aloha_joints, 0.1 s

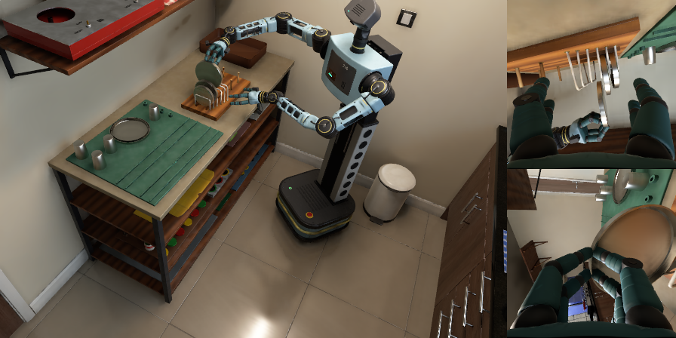R joints 73 80 -82 78 -9 40 -91, 612 -415 1113, 77 60 -22, -17 -15 -98, 0, tips 19 -5 129, 19 8 131, -19 7 130, -19 -6 130. L joints 46 -5 -73 75 12 -29 -69, 502 -271 969, 52 -77 -37, 85 49 18, 112, tips 19 66 131, 19 -66 131, -19 -66 131, -19 66 131. Torso joints 744. Base. Camera 1260 1186 2128, -37 -59 -72, -89 44 10
[0.797, -0.093, -1.279, 1.302, 0.214, -0.513, -1.213, 1.00, 0.019, 0.066, 0.131, 0.019, -0.066, 0.131, -0.019, -0.066, 0.131, -0.019, 0.066, 0.131, 1.273, 1.403, -1.439, 1.354, -0.156, 0.701, -1.588, 0.00, 0.019, -0.005, 0.129, 0.019, 0.008, 0.131, -0.019, 0.007, 0.130, -0.019, -0.006, 0.130, 0.744, 0.000, 0.000, 0.000]

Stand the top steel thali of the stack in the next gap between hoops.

[0.797, -0.093, -1.279, 1.302, 0.214, -0.514, -1.213, 1.00, 0.019, 0.066, 0.131, 0.019, -0.066, 0.131, -0.019, -0.066, 0.131, -0.019, 0.066, 0.131, 1.262, 1.398, -1.438, 1.347, -0.144, 0.700, -1.605, 0.00, 0.018, 0.010, 0.121, 0.020, -0.012, 0.121, -0.019, -0.013, 0.119, -0.019, 0.013, 0.119, 0.745, 0.000, 0.000, 0.000]
